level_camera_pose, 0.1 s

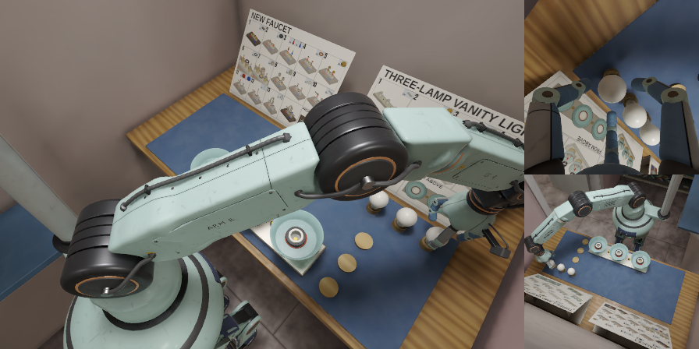R 410 645 262, -1 100 0, -95 -1 33, 65, tips 0 -40 146, 35 20 146, -35 20 147. Base. Camera 743, -4 82 57, 100 4 0
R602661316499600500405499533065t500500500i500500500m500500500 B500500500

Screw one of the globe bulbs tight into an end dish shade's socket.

R602667315499600500406499533043t500511500i491494500m510494500
